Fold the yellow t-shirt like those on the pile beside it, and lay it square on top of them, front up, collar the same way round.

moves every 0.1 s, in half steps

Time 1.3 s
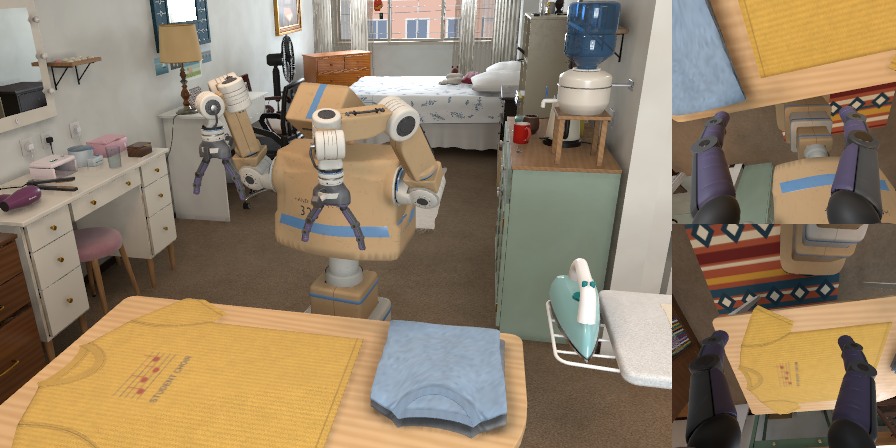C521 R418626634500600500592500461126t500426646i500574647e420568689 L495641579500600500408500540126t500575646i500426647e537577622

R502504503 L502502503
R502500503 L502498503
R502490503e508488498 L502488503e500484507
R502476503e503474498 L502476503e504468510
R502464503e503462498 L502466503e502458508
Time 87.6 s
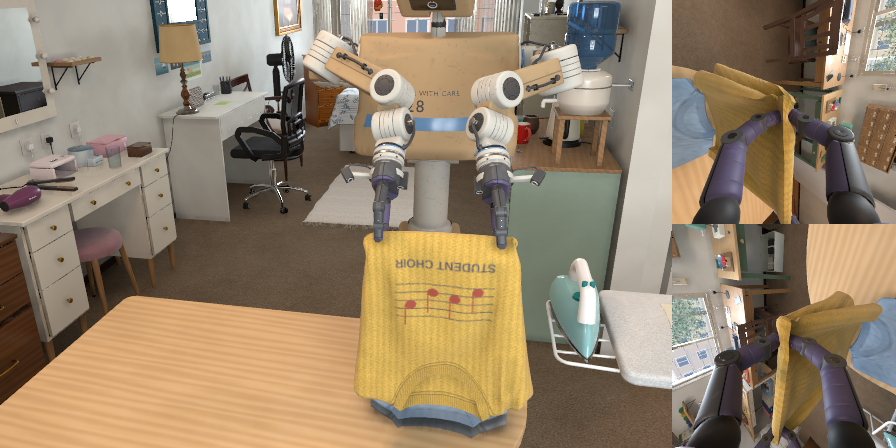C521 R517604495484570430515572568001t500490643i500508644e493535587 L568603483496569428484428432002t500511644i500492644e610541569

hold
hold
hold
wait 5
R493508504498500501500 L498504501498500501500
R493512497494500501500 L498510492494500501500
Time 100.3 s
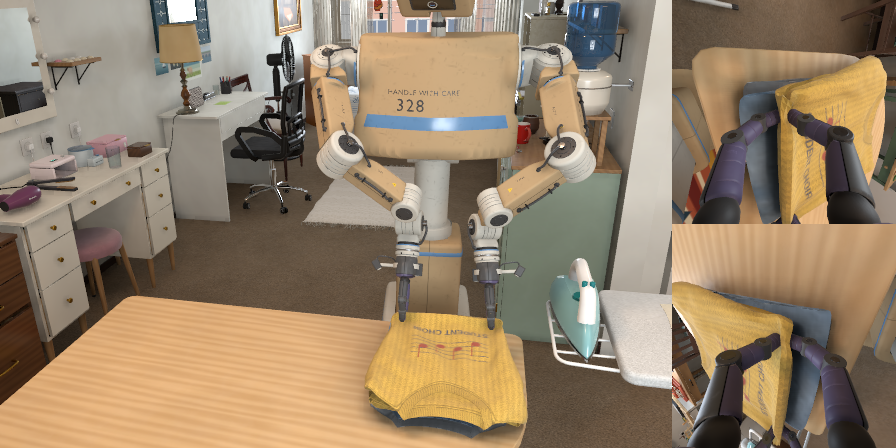C521 R537689571489586451519550584001t500490644i500508644e498593600 L588689559500586449480450416002t500510644i500491644e627591579

R498502513 L498502513
R499502517 L499502517
R499502517 L500500519
R498502515 L500500516
R499502514 L499500514
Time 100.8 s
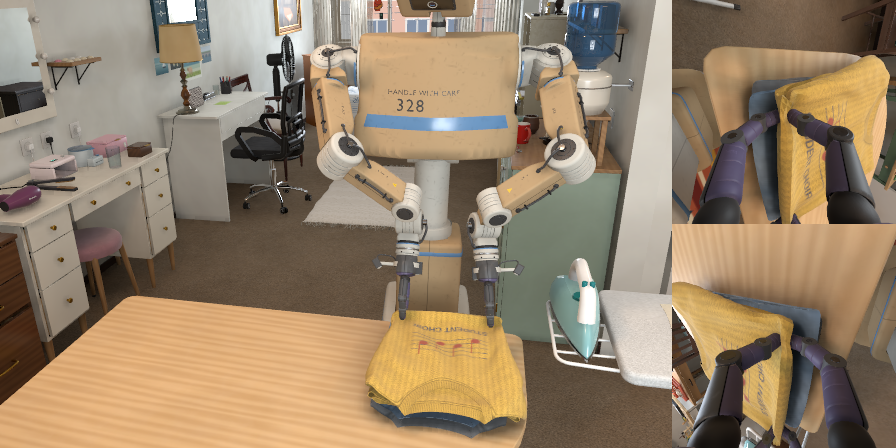C521 R537690574489586451519550584001t500490644i500508644e498594601 L589689562500586449480450416002t500510644i500491644e628593580

R497502511 L498500513
R498500508 L499500510
R497500507
hold
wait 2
R498500504t500521489i500470481 L499500506t500479489i500530481
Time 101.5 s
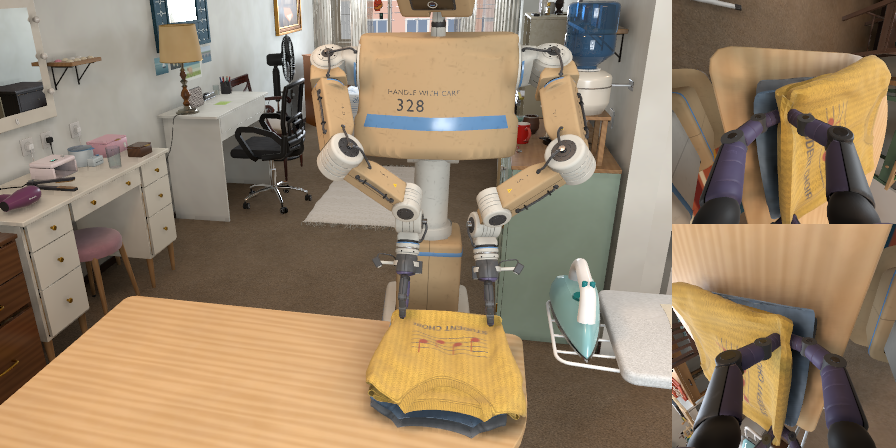C521 R537690576489586451519550584001t500490644i500508644e498595602 L589690563500586449480450416002t500510644i500491644e628593581

R499500506t500515493i500477488 Lt500485493i500523488
Rt500501499i500495497 L498500508t500498499i500505497
R497500507t500492502i500508502 L498498508t500507502i500492502
R498498508t500490502i500511502 L498496508t500510502i500488502
R498498508503500501500t500488502i500514502 L498496508502500499500t500512502i500486502
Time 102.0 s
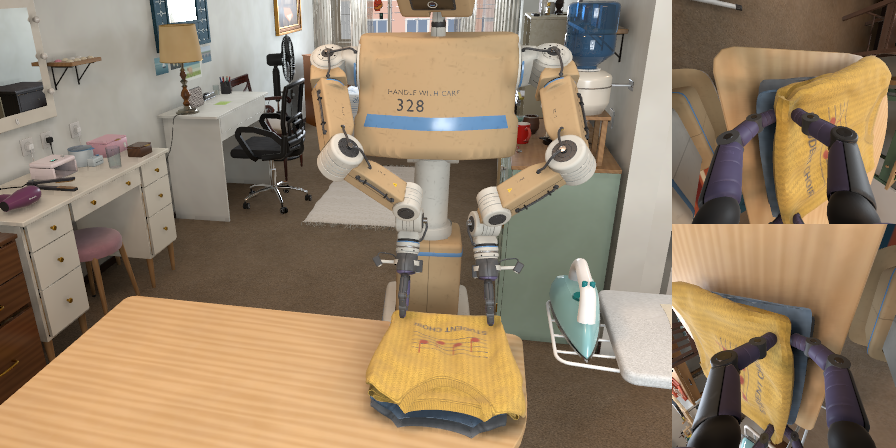C521 R538690577489587451519550584017t500482646i500516646e498595602 L589689565500586449480450416018t500518646i500483646e628593581

R498498508504500500500t500493501i500509501 L499498510t500508501i500491501
R499496510503500498500t500495500i500506500 L499496510503500498500t500505500i500494500
R499494510503500498500t500495500i500505500 L500492512506500499500t500505500i500495500
R498490513506500499500i500505500 L499488514506498499500
R500488516509500499500t500495500i500505500 L500486516508498498500t500505500i500494500e513482487
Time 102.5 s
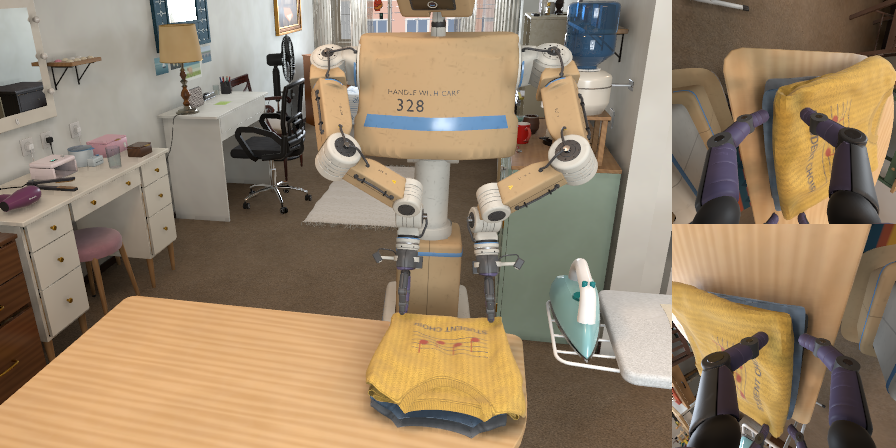C521 R538688579490589456520545587036t500473646i500526647e496595602 L590687567501588453480455413037t500528646i500474647e629593581

R502484518509500499500t500496500i500505500 L502482518510500496500i500496500
R500480516508500498500t500495500i500505500 L502476518510500496500t500505500i500494500
R499474514510500496500t500496500i500505500 L502472518510500496500t500504500
R499466514512500497500t500497500 L500466516512500497500
R497460514513500499500 L503458512515500498500
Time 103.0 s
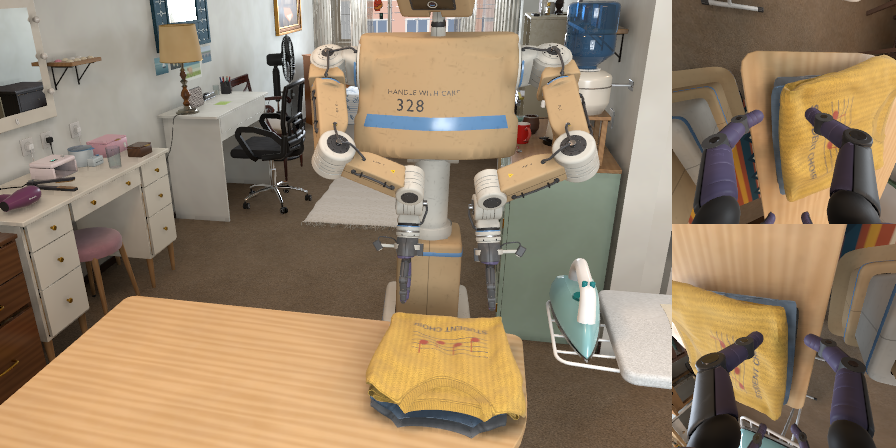C521 R539680583492593465521536591048t500467646i500532647e494593600 L591680571502593463478464409049t500533646i500468647e630591579

R492454510513500499500e512462474 L505450509513502499500
R489446505514500496500e512442462 L507444503514502501500e537442468
R487440498512500497500e511428460 L505440497515502502500e535422462
R484438493511500498500e512420462 L504438491514502503500e537412465
R484438489511502498500e510416466 L502438485511500503500e542412472
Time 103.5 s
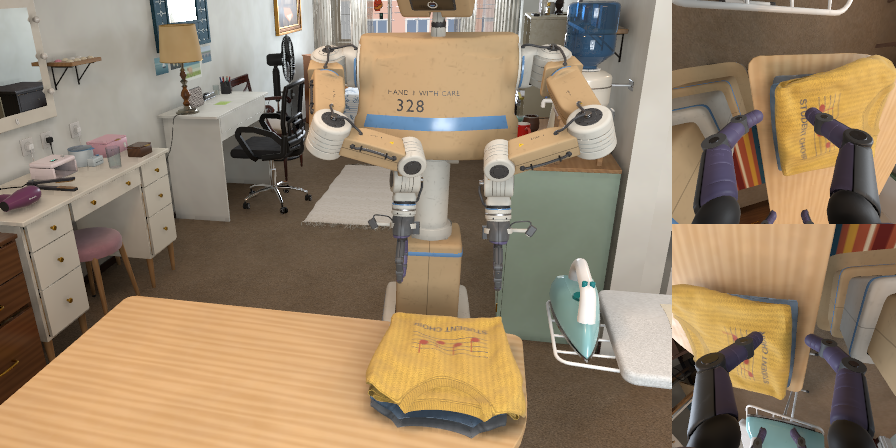C521 R536664582495597476522525594049t500467646i500533647e491578592 L593664569499597475477475406049t500533646i500467647e633575571

R483442484509500499500e508416471 L500440481511500503500e548428482
R481446481e510418478 L499444479509502504500e556446492
R484454477503500501500e511428484 L498452478505502504500
R486464481e513442490 L496464479502500503500
R489482490e516468495 L495482489
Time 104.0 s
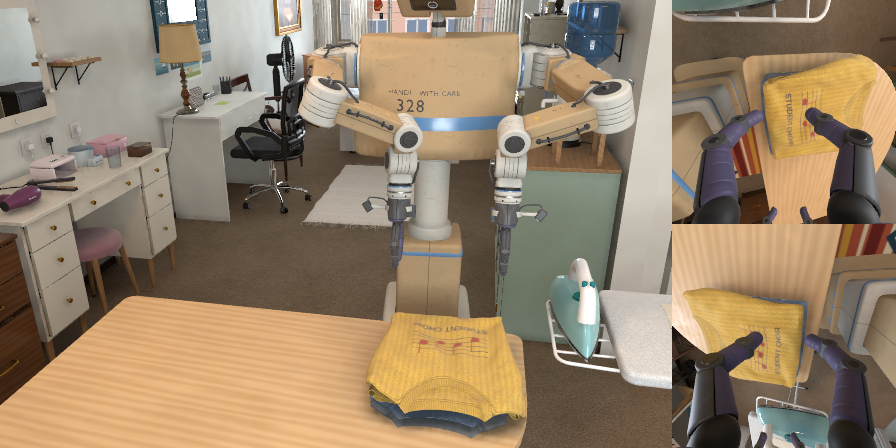C521 R533652577495598479522521595049t500467646i500533647e489558586 L593652562495598480477479405049t500533646i500467647e639560567

L494494499
hold
hold
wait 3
R496504505 L496502505
hold
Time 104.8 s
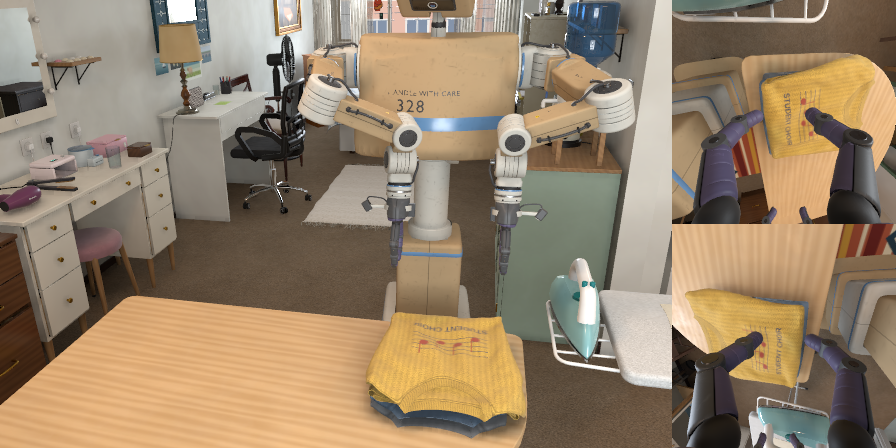C521 R533652576495598480522521595049t500467646i500533647e488557586 L593651562495598480477479405049t500533646i500467647e639560567

hold
L497500507
hold
R498500504
hold
Re518502498 Le528504504
R496500505e518504498 Le530506503
Re517504497 L496498505e530506503
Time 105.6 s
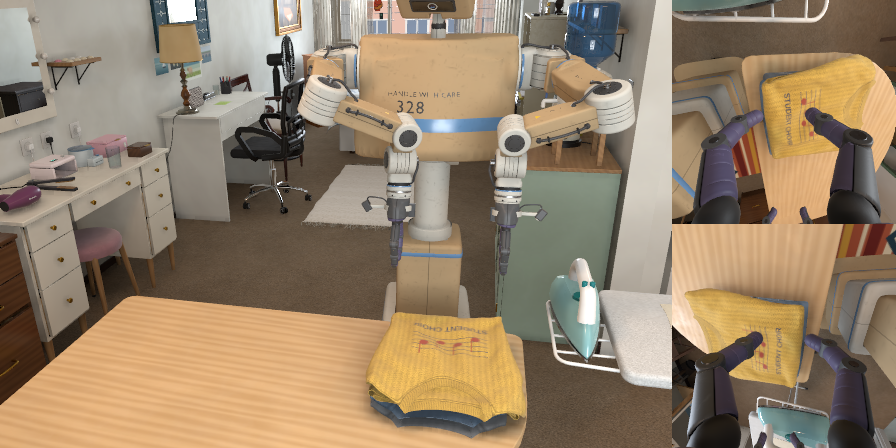C521 R533652576495598480522521595049t500467646i500533647e488558586 L593652562495598480477479405049t500533646i500467647e639560567

Re517506497 Le530506503
Re517506497 Le527508502
Re517506497 Le532512502
Re515508498 Le530512503
Re516508500 Le532510502
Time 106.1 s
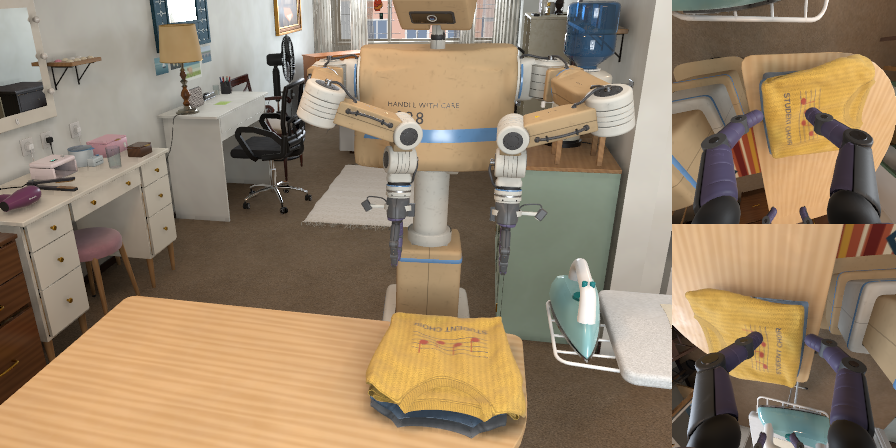C521 R533651576495598479522521595049t500467646i500533647e487559586 L593651562495598480477479405049t500533646i500467647e640562567

Re516510500 Le530512503
Re516510500 Le532512502
Re514510501 L496498505e531514505
Re514514501 Le534518505
R498500504e514514501 Le534518505
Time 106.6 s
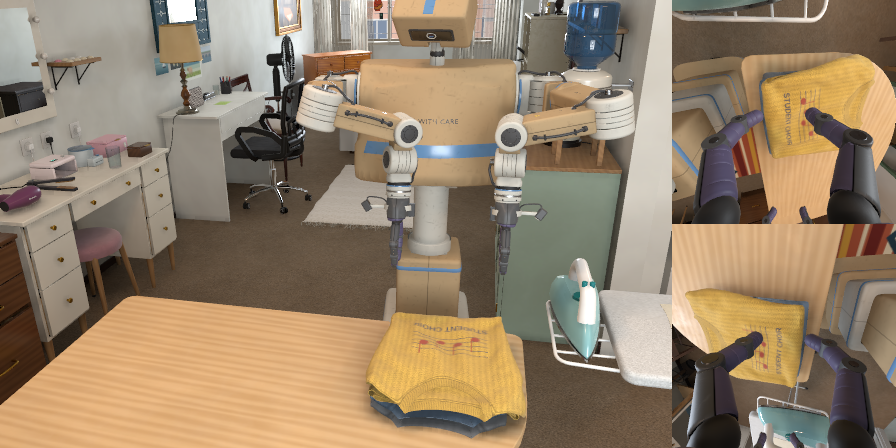C521 R533652576495598479522521595049t500467646i500533647e487562586 L593651562495598480478479405049t500533646i500467647e640565567

Re515512502 Le532516506
Re515512502 Le532518506
Re514514503 Le533520508
Re514514503 L498500504e533520508
Re514516503 Le533522508
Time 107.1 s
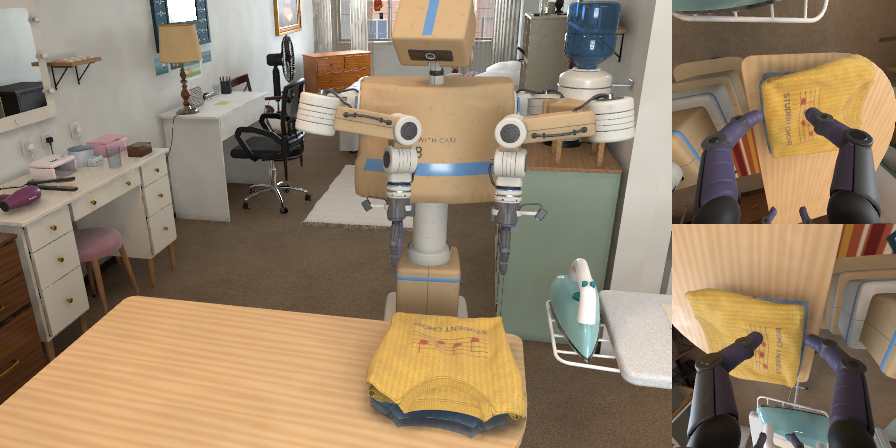C521 R533651576495598479522521595049t500467646i500533647e485566587 L593651562495598480478479405049t500533646i500467647e641568568

Re514514503 Le533522508
Re515512505 Le531522509
Re516512507 Le531522509
Re516512507 Le532520511
Re516510507 Le532518511
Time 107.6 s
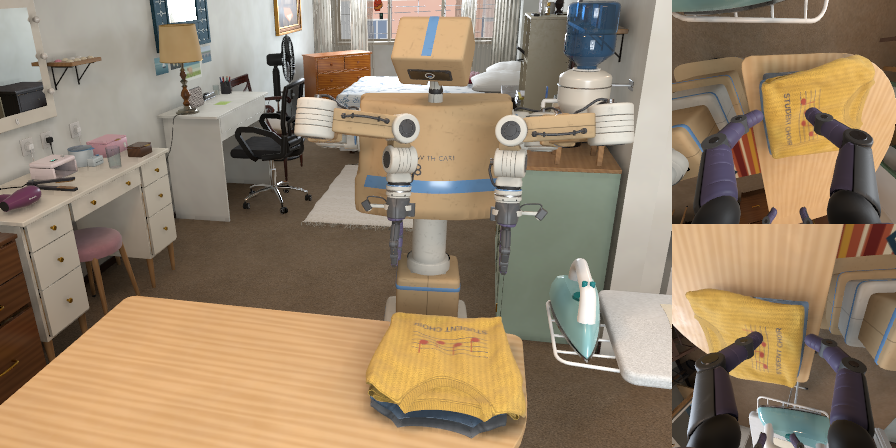C521 R533651576495598479522521595049t500467646i500533647e484569589 L593651562495598480477479405049t500533646i500467647e642570570

Re518510506 L496502505e530518510
Re518508506 Le529518508
Re519508505 Le529518508
R496504505
Re519506500 Le528518504
